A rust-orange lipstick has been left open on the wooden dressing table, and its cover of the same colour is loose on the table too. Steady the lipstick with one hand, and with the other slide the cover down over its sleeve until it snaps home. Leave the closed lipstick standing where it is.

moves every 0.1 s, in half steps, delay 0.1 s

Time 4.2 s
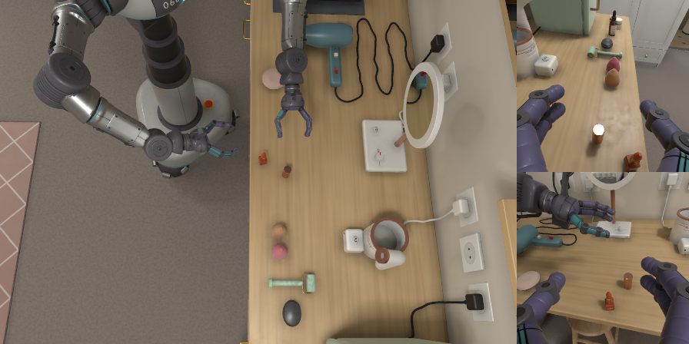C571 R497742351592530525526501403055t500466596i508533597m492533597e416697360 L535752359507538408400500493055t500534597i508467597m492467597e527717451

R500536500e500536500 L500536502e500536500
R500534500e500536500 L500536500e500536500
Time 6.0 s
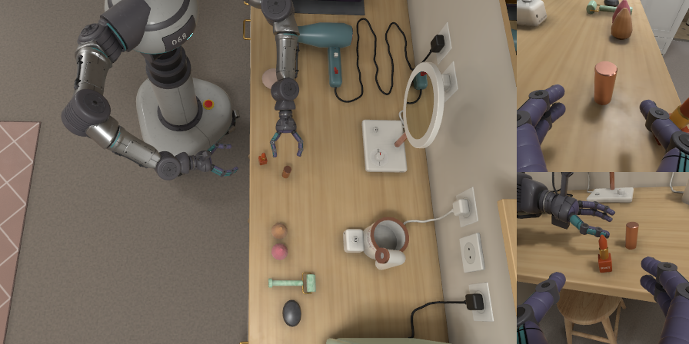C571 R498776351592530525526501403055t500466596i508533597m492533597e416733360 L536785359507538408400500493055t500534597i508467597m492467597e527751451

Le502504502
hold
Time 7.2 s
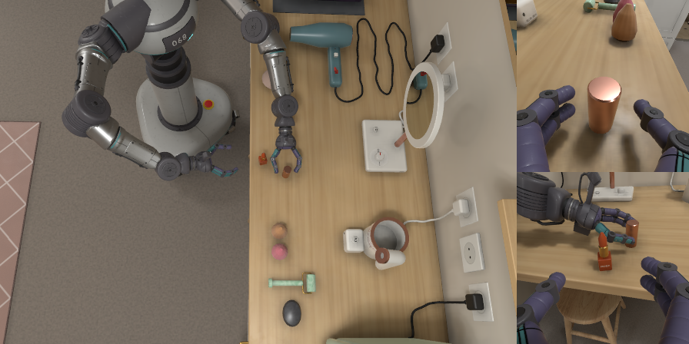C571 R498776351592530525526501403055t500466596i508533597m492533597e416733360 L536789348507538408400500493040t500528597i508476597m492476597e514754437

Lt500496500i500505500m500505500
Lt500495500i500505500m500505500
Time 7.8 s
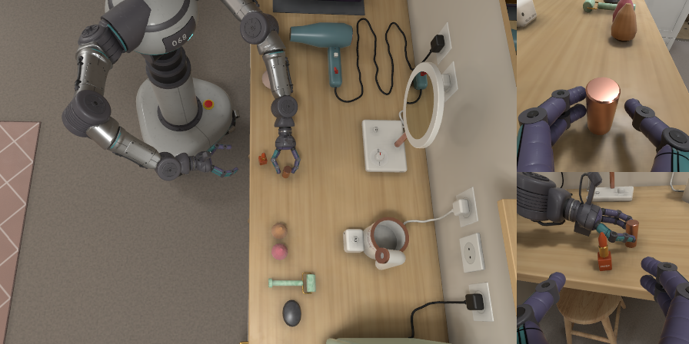C571 R498776351592530525526501403055t500466596i508533597m492533597e416733360 L536789348507538408400500493025t500520597i508484597m492484597e514754437

Lt500494500i500505500m500505500
Lt500494500i500506500m500506500
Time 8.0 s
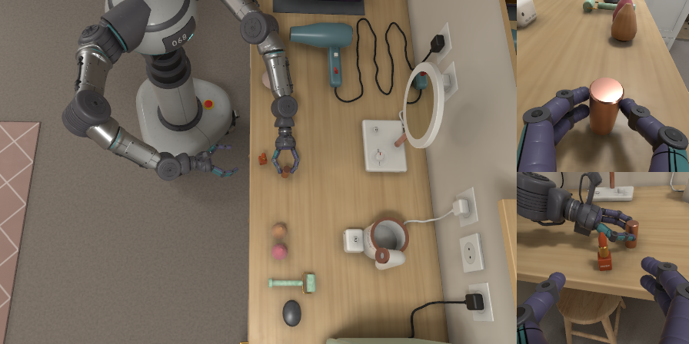C571 R498776351592530525526501403055t500466596i508533597m492533597e416733360 L536789348507538408400501493019t500517597i508487597m492487597e514754437

Lt500499500i500504500m500502500
Lt500493497i500505498m500505498
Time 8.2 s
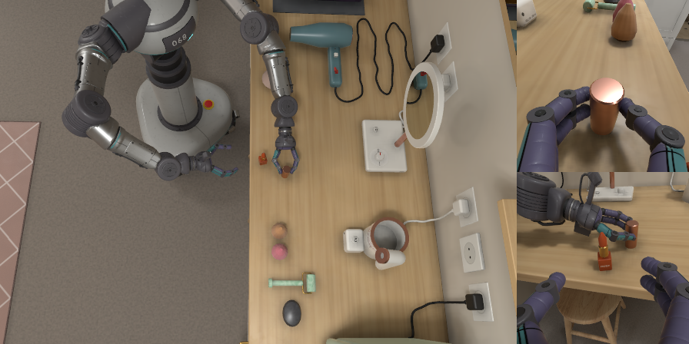C571 R498776351592530525526501403055t500466596i508533597m492533597e416733360 L536789348507538408400501493018t500517597i508488598m492487598e514754437

R500500502 L500496500t500487494i500508496m500508496
R512506503 L498474502500494500500t500483493i500511495m500511495
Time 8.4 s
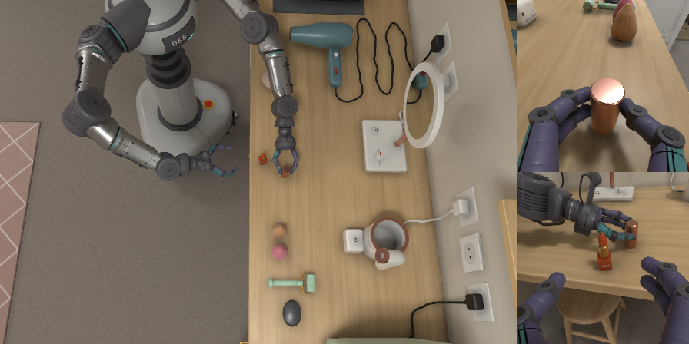C571 R498776351592530525526501403055t500466596i508533597m492533597e416733360 L536788348507538408400500492015t500514596i508489597m492488597e514754437

R524512507 L496448502500488500500t500486494
R532520508498500498500 L488430507500484500500m500512495
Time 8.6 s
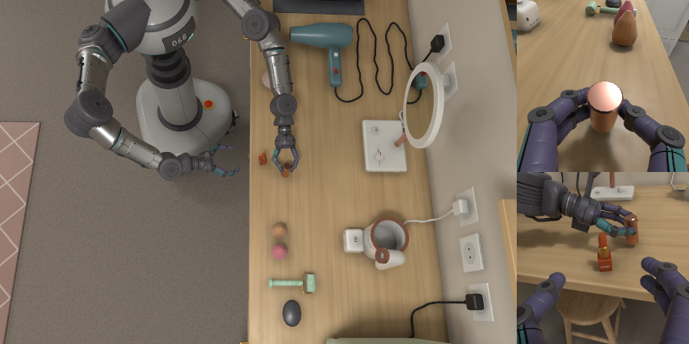C571 R501778352592530525526500403055t500466596i508533597m492533597e418734360 L535782349513538408401500487014t500514595i508489596m492488597e516749439

R532532508 L477424515500480500500t500487495
R530538508 L459436526502480500500
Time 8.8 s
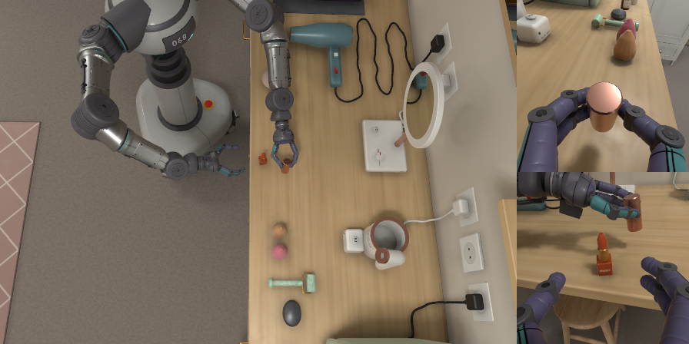C571 R504781352592529525526500403055t500466596i508533597m492533597e422737360 L533775350518538409402501481014t500514595i508489596m492488597e519743442

R526540509 L444454535502482500500
R520536505 L442480535500484500500
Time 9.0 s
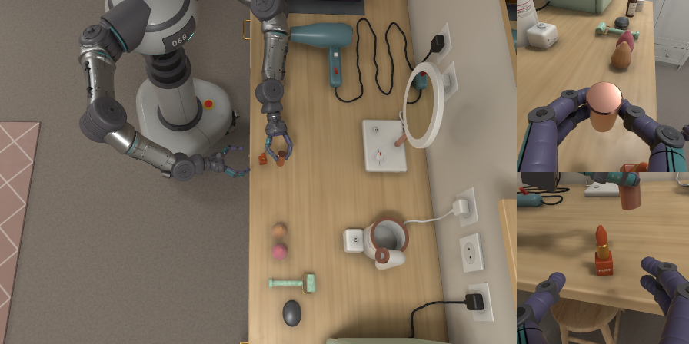C571 R507785353592529525526500403055t500466596i508533597m492533597e425741359 L527770354524539411403501474014t500514595i508489596m492488597e521740446

R516528503 L450502531500486500500
R508516504 L471506518500492500500
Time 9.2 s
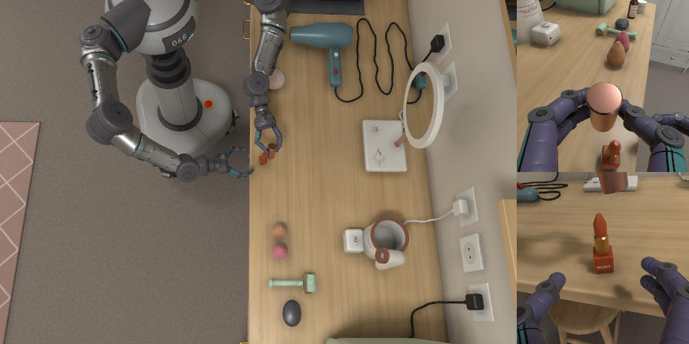C571 R509789354592529525526500403055t500466596i508533597m492533597e427744360 L521770357529538412405501469014t500514595i508489596m492488597e522740447

R502504502
R500500500
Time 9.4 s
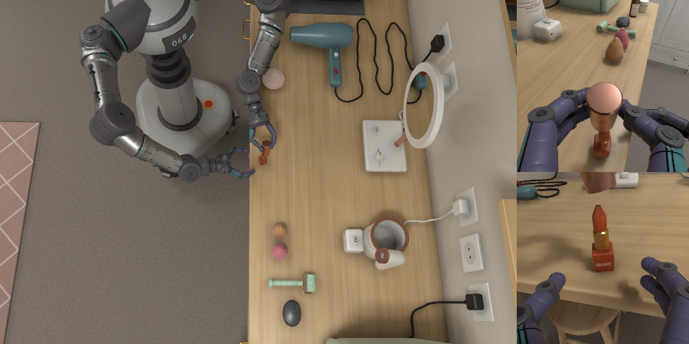C571 R509789354592529525526500403055t500466596i508533597m492533597e427744360 L520770358530538413405501468014t500514595i508489596m492488597e522740447

hold
R502500502t500503500i500498500m500498500 L500500500502500500500
R516506505t500506500i500495500m500495500 L500500500506500500500
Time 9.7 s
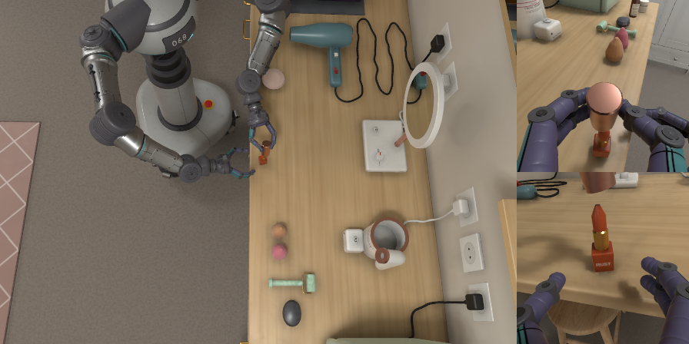C571 R510790354592529525526500403054t500467596i508533597m492533597e428745360 L520770358530539413405501468014t500514595i508489596m492488597e522740447

R532512506i500495500m500495500 L498500500510500499500
R536514508t500503500i500495500m500495500 L498502498512500501500
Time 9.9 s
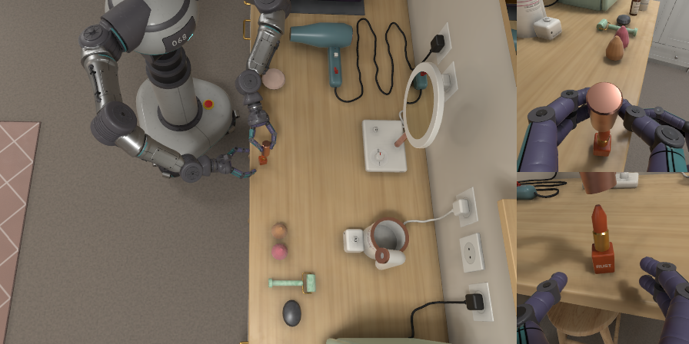C571 R512791355592529525526500403049t500470596i508530597m492530597e431746360 L520770358530541414405502468014t500514595i508489596m492488597e521738446

R532514508i500495500m500495500 L500500498514500501500
R522510507t500501500i500495500m500495500 L500500498514500501500
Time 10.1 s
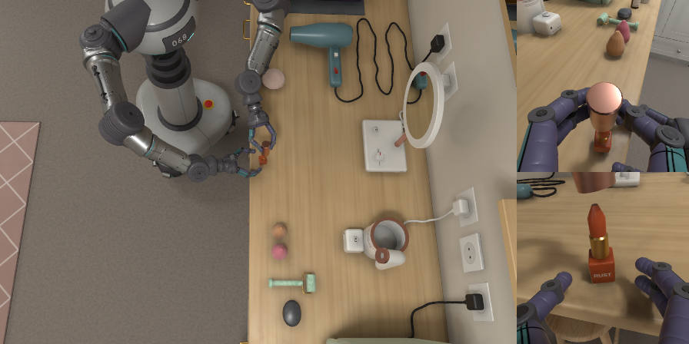C571 R517793356592529525526500403044t500472596i508527597m492527597e434748362 L520771357530547417405503468014t500514595i508489596m492488597e520736445

R512504503t500503500i500495500m500495500 L498500498512500501500
R506500502t500505500i500495500m500495500 L498500498512500499500
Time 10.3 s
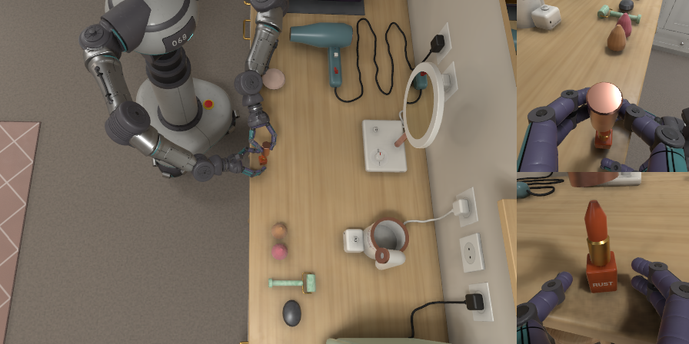C571 R518793356592529525526500403040t500472596i508524597m492524597e436749362 L520771357530551419405504468014t500514595i508489596m492488597e519735444

Rt500505500i500495500m500495500 L500500500512498499500
R500500500t500505500i500495500m500495500 L498502500
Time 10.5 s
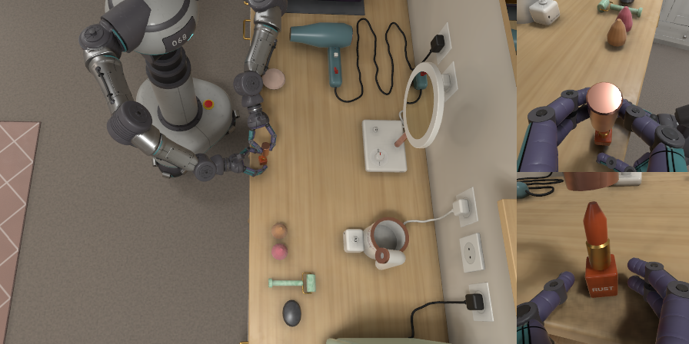C571 R519793356592529525526500403036t500475596i508522597m492522597e436749362 L520771357530554421405506468014t500514595i508489596m492488597e517734443

Rt500505500i500495500m500495500 L498504500502500502500
Rt500505500i500495500m500495500 L500506500
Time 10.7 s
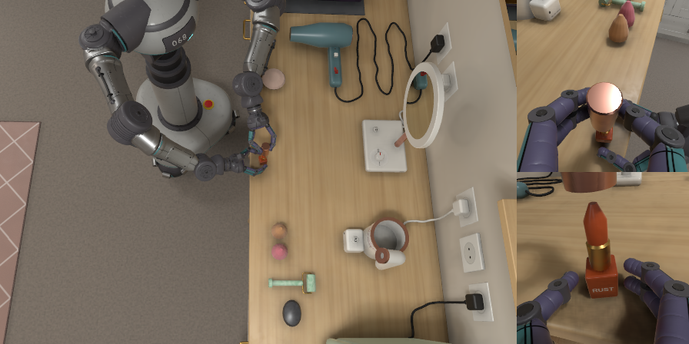C571 R519793356592529525526500403030t500478596i508519597m492519597e436749362 L520771357530555422406506468014t500514595i508489596m492488597e517734443

Rt500505500i500495500m500495500 L500506500
Rt500505500i500495500m500495500 L500508500
